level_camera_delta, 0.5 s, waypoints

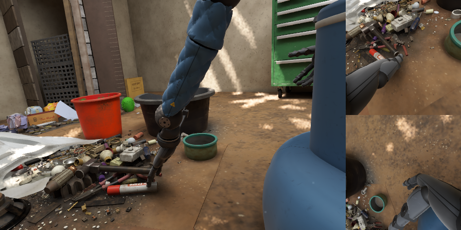R 455 54 763, -91 41 4, 40 88 27, 96, tips 17 -13 122, 29 106 123, 6 107 125, -18 107 121. L -11 333 566, 47 88 4, 81 -42 -40, 27, tips 58 -103 74, 33 -140 100, 6 -154 100, -22 -146 95. Camera 398, -2 24 97, 99 10 0

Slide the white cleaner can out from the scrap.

R500500501500500501500t500500500i500500500m500500500r500500500 L552497496500501498499t500500500i501498497m500502503r500502504
